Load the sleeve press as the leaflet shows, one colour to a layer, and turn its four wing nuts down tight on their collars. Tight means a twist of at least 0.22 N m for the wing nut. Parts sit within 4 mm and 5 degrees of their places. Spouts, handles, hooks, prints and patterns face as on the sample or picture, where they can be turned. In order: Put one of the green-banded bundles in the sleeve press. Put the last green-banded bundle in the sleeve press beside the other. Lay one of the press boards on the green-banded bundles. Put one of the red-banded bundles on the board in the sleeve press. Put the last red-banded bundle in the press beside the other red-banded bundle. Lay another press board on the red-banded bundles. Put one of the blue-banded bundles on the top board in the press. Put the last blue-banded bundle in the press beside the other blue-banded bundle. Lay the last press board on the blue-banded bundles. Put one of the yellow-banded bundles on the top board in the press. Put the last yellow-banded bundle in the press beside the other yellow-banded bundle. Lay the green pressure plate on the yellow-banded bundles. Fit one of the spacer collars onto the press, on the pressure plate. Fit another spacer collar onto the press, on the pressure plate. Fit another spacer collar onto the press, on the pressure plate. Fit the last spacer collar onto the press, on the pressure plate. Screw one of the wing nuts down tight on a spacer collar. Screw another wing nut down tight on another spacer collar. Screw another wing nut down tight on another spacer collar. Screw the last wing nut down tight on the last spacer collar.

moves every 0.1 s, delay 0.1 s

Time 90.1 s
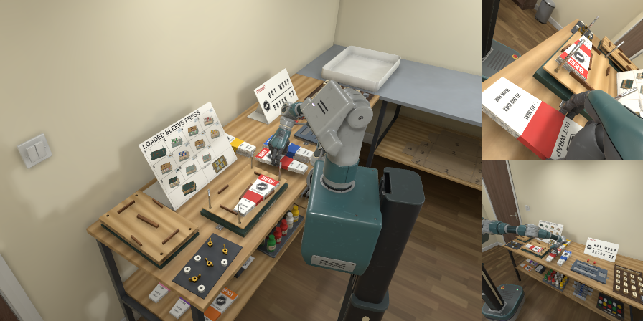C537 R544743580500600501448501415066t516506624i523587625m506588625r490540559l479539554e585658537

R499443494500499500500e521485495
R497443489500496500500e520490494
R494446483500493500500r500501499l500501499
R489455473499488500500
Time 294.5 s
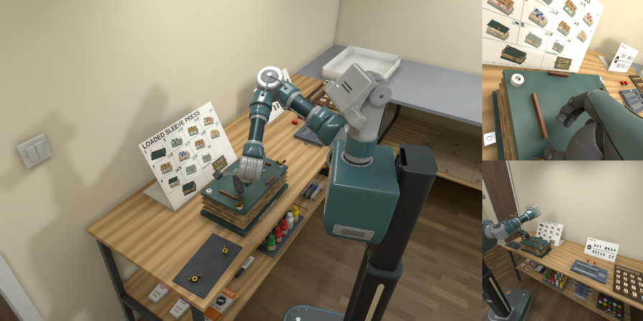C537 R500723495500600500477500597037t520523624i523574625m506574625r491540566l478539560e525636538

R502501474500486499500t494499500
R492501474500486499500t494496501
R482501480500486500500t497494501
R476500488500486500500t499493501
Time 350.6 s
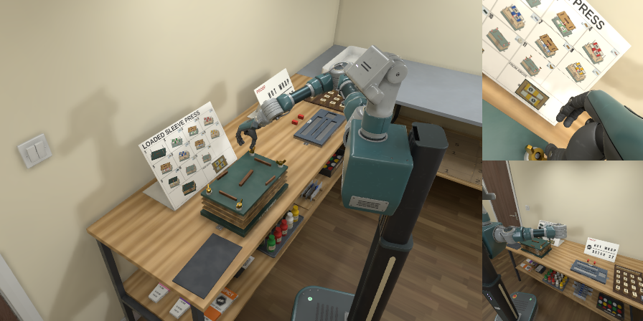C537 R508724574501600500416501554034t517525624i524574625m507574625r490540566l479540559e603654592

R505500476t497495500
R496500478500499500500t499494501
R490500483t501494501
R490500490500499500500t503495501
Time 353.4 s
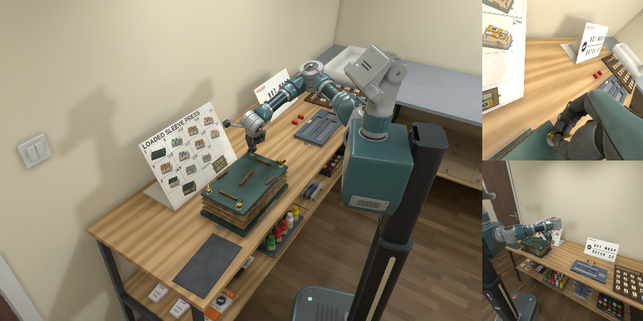C537 R511724566501600500534500594004t516539621i522556623m506559624r490540561l479540556e565651584

R502500501500547499500t500503500m500495499r500501497l500500498e478490488
R502501500501541500500t500501501i501501501m500497500l500500498
R502501500501531500500t500499501i501502501r500501498l500501498
R502501499500517500500t501498501r500501499
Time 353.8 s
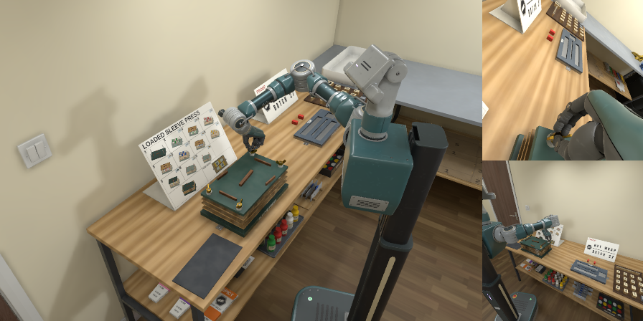C537 R511724566501600500582499557004t515538622i523557624m507559625r490541558l479540553e559649581

Rm499497500r500501501l500501501
Rt501498501m499498500r500500502l500500502
R500502499500500500500t501497501i500501501r500500503l501499503
Rr500499503
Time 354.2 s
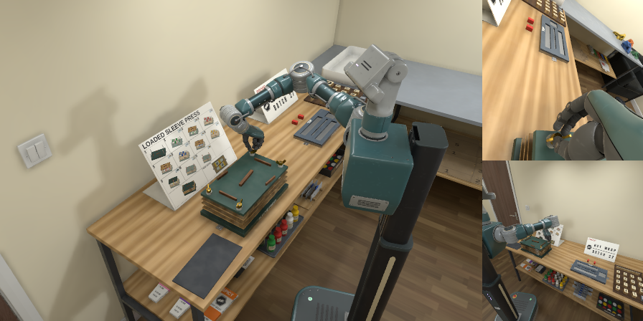C537 R511723566501600500587499549006t514537623i523558624m506558626r490542559l478541554e559649581

Rt501497501m500499499r500499503l501499502
R500502499500501500500t501496501l500500502
R501502499500510501500r500500502l500500502
R501502499500520501500m500499500
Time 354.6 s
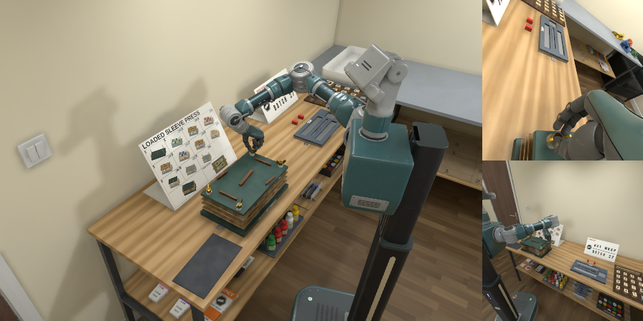C537 R511723566501600500588499547007t514537623i523559625m506559625r490540563l479540557e559649580

R501502499499531501500e499504500
R501502499499538500500r500500501
R501502499500541500500l500500501
R501502499500540500500
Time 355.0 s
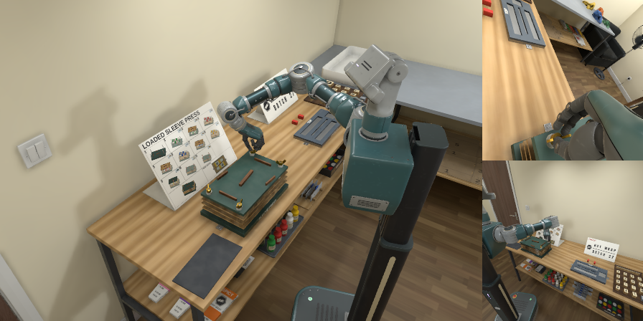C537 R512723566501600499600499503007t514537623i523559625m506559626r490541564l479540558e559651581

R501502499500534501500
R501502499500527501500
R500502499500515501500
R500502500
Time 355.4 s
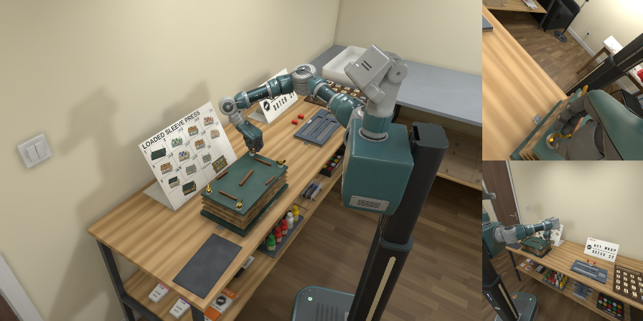C537 R512723566501600499592499460007t514537623i523559625m506559626r490541564l479540559e562653583

hold
hold
R501502500500513501500
R501502499500528501500
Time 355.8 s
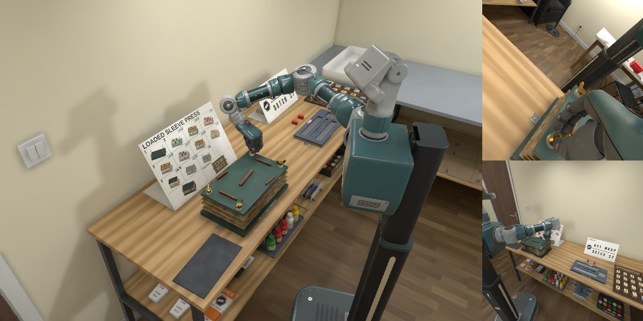C537 R512723566501600499591499458007t514537623i523559625m506559626r490541564l479540559e563653583

R501502499501543501500e523501510
R501502499501550501500
R501502499500547501500
R501502500500538501500
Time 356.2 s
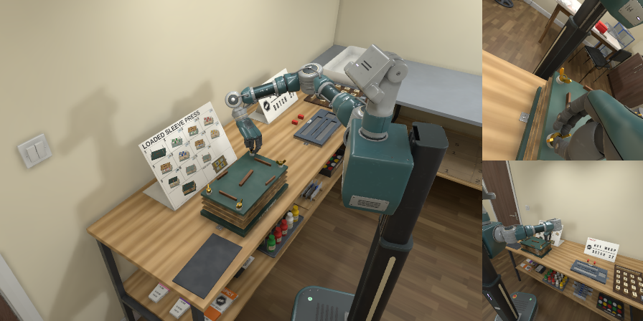C537 R512723565500600500551500414008t514537623i523559625m506559626r490541564l479540559e574654588

R501502500500522500500
R501502500500509501500
hold
hold
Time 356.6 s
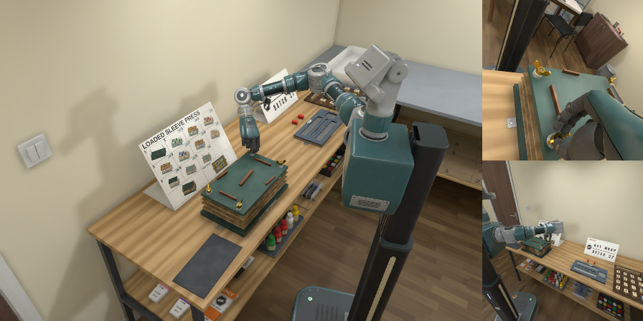C537 R512723565500600499526499403009t512536623i523559625m506560626r490541564l479540559e579654589

R501502500501511500500
R501502500501524500500
R501502500501538501500
R501502500501544501500
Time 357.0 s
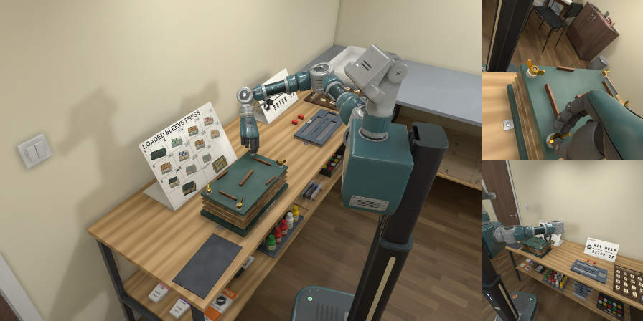C537 R512723565501600500505500400009t512535623i523559625m506560626r490541564l479540559e586655591

R501502500500542501500
R501502500500534501500
R501502500501520501500
R501502501501508501500
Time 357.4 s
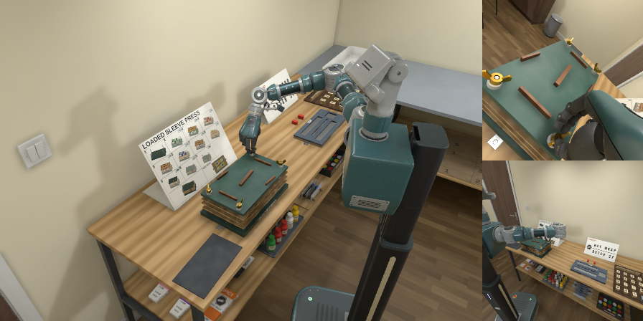C537 R512723565501600499454500411010t510535623i523559625m507561626r490541564l479540559e598656592

R501502501
hold
R501502501501502501500
R501502501501508501500
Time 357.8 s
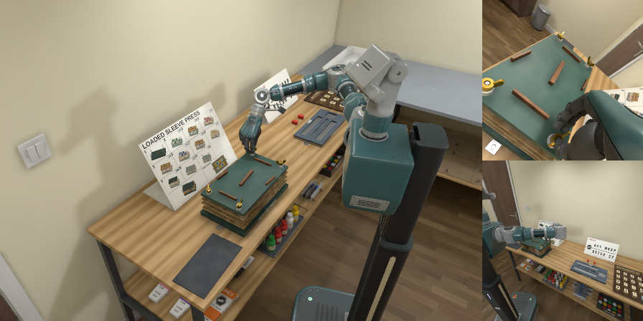C537 R512723564501600499451499413011t510535623i523559625m507561627r490541564l479540559e598656592

R501502501501517501500
R501502501501526501500
R501502501501531500500
R501502501501529500500
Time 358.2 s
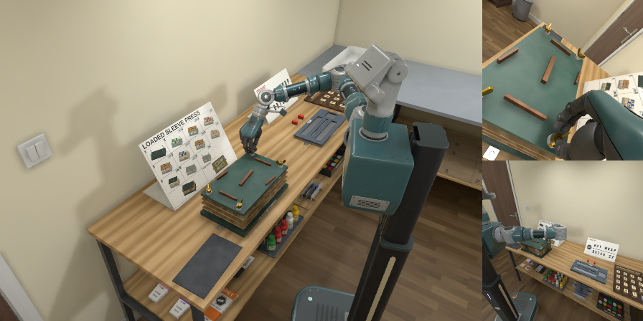C537 R512724564501600499430500428011t510535623i523559625m507562627r490541564l479540559e605656592

R501502501501524501500
R501502501501515501500
hold
hold
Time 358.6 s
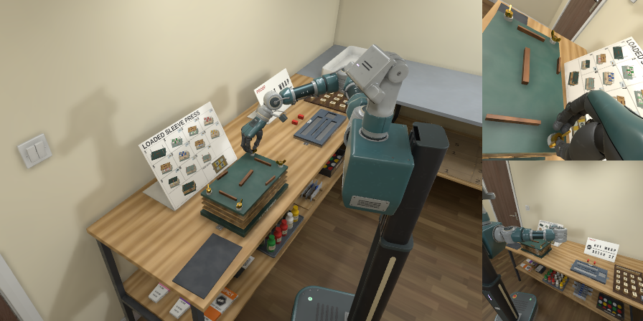C537 R511723564500600499413500450011t509535623i523559625m507562627r490541564l479540559e608657592

hold
R502502502502490501500
R503502502502479501500
R503502502501467500500
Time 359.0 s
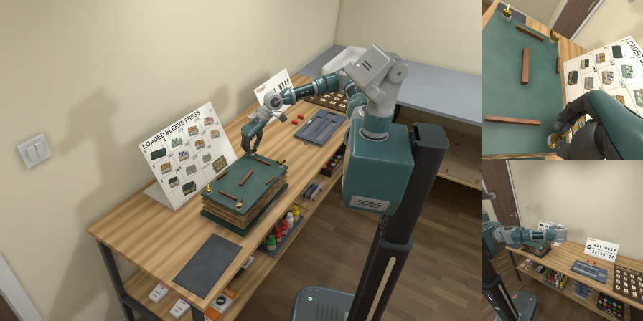C537 R511724564500600499418500443011t510535623i523559625m507562627r490541564l479540559e607656592

R502502501501461500500
R502501501500463501500
R501499500500471501500
R502495499501483500500t499500500
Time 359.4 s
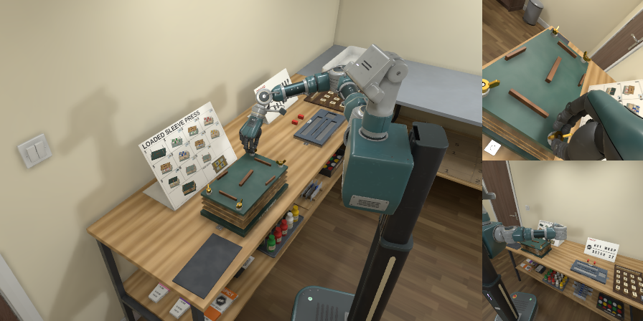C537 R512724565500600499454499411011t515533624i523559625m506561626r490541564l479540559e597656592

R502490499501493500500
R502487499t500498500i500503500m500503499r500500502l500500501
R501487499t500497501i500504500
R500492498
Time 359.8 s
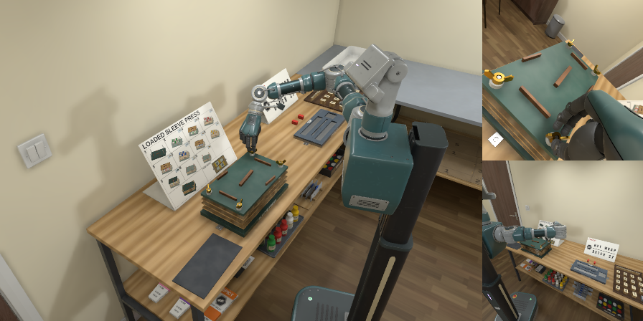C537 R512720566500600500464500407013t515532624i523561625m506560625r490541566l478540559e597656592

R500497498500499500500
R500499499500489500500
R501499499500478500500e478492497
R500500499500466500500
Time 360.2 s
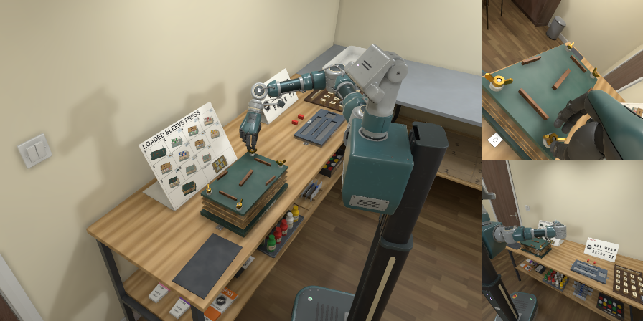C537 R512719565500600500473500404018t514530625i523563625m506563625r490541566l478540559e592655592

R500499500500458500500
R501500500500454500500
R501499500500453500500e459495489
R501499500501453500500
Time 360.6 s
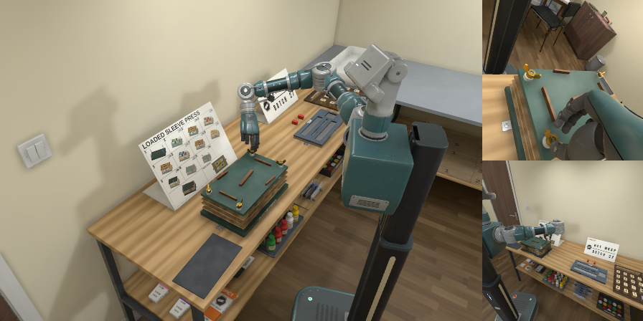C537 R512719566500600499531499405018t514530625i523563625m506563625r490541566l478540559e577653589

R500499500501453500500
R500499499501453500500
R499500499500454500500
R499500499500454500500
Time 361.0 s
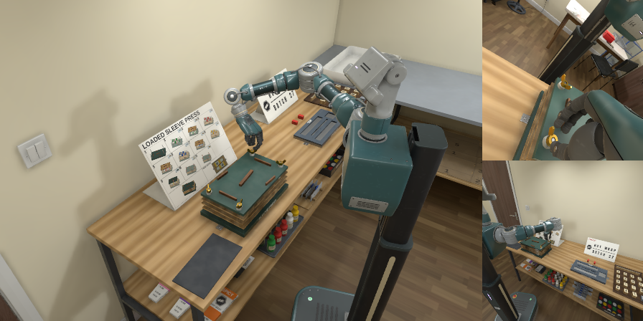C537 R512719566500600499583500444018t514530625i523563625m506563625r490541566l478540559e565651584

R500500499501453500500e482493491
R500499499501453500500e485484491
R500499499500454500500
R500499499500454500500
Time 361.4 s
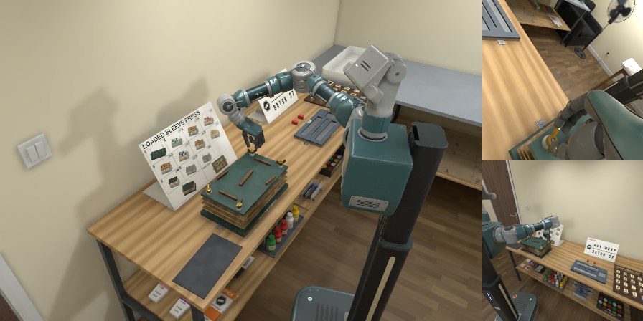C537 R511719566500600499600500507018t514530625i523563625m506563625r490541566l478540559e559647580

R499499499500453500500e501491499
R499499498501453500500
R500500497501455500500
R501500498500461500500
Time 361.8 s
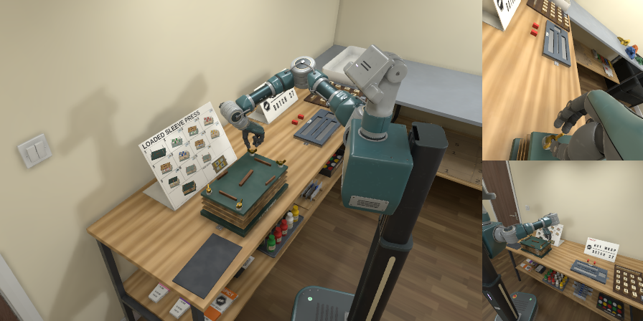C537 R511719566501600500575500567018t514530625i523563625m506563625r490541566l478540559e561643581

R500500498500470500500
R500505499500483500500
R500510498
R501512499
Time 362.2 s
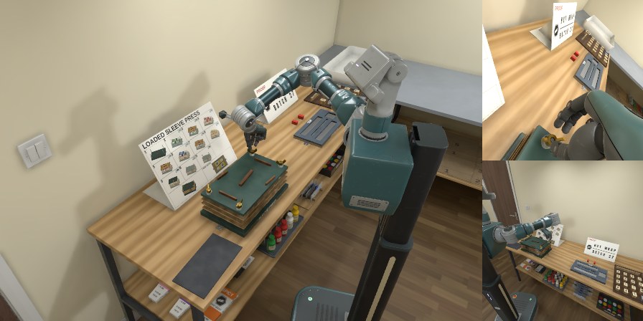C537 R511720566501600499546500589018t514530625i523563625m506563625r490541566l478540559e563644582

R501510499500502500500
R501505499500511500500
R501501499500523500500
R501500499500535500500e488503494
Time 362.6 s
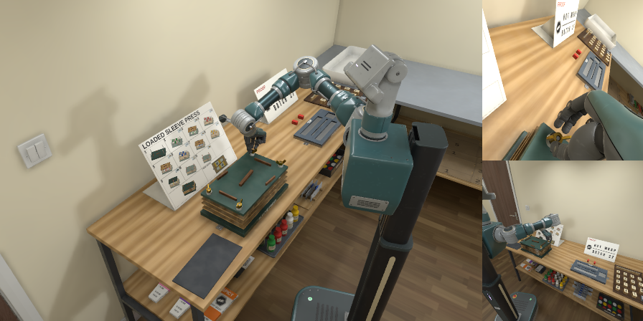C537 R511724566501600499554500584018t514530625i523563625m506563625r490541566l478540559e561646581

R502500500500543500500
R502499499501547500500
R502499499500547500500t502501499
R502500498500541500500t505503499
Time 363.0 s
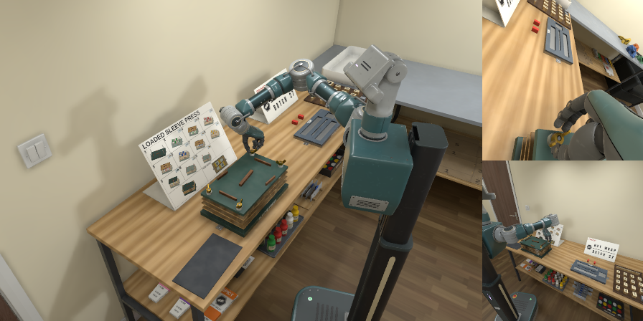C537 R511724567501600500592499538021t510528625i523563625m507566626r490541566l478540559e558648580

R502500497500532500500t507503499m499496499
R501499497500518500500t509504500
R501499498m499495499
R501499498500502501500t510505500
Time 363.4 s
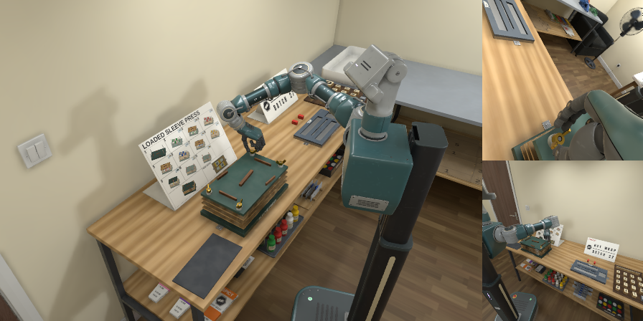C537 R511724567501600499600499502021t510528624i523563625m507566626r490541566l478540559e559650580

Rt511506499m498494498
Rt512506499
Rt512507499m498494498
R500499498500500500500t512507499m498493498
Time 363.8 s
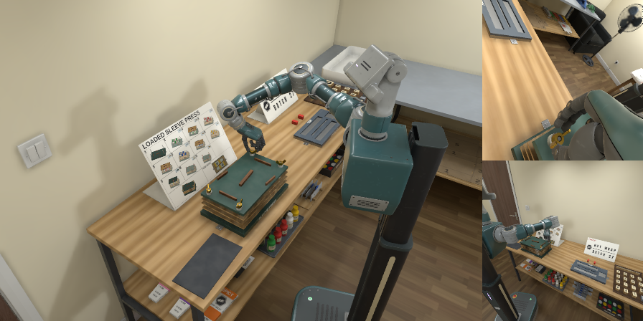C537 R511724566501600499600499501021t511528625i523563625m507565626r490541566l478540559e559650581

R500499498500505500500t513508498
R501500498500516500500m498492498
R501500499500526501500t512508498
R501499499500531501500m499492497e506502504
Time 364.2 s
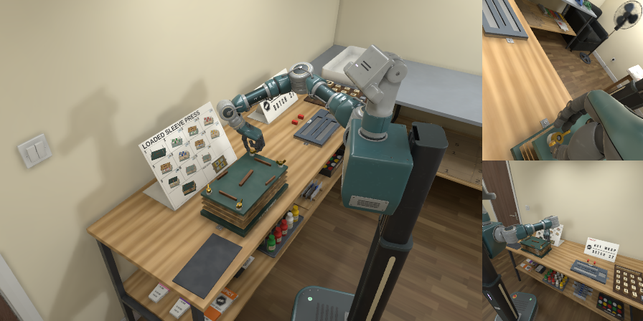C537 R512724566501600499599499488020t514529624i523563625m506565626r490541566l478540559e560651581

R501499499500527500500m499492497
R501499499500516500500t512509498
Rm499491497
hold
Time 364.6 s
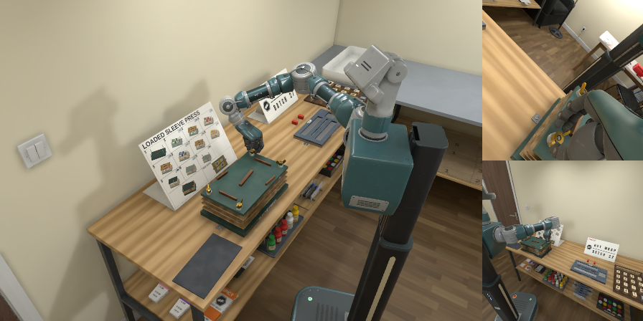C537 R512724566501600499592499460019t515529625i523563625m506565626r490541566l478540559e562651582

Rm499491496
R501499499500504500500t511509498
R501499499501512500500t511510498m499490496
R501499499501522500500t512510497
R501499499500531500500
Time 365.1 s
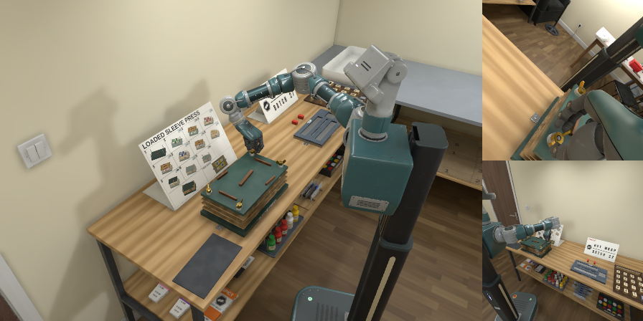C537 R512724566501600499588499452019t515530625i523563625m506564626r490541566l478540559e563652583

R502499499500535501500t511510497m499490496
R502499499500532501500
R501499499500523500500
R501499499500513500500m499489495
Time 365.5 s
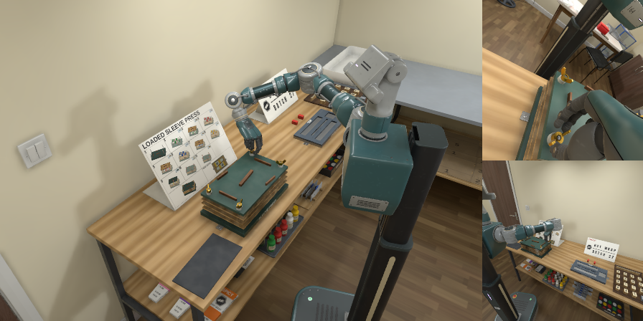C537 R512724566500600499560500420019t514530624i523563625m506565626r490541566l478540559e570653586

Rt512511497
Rm498488495
hold
R501499500500504500500m498487495
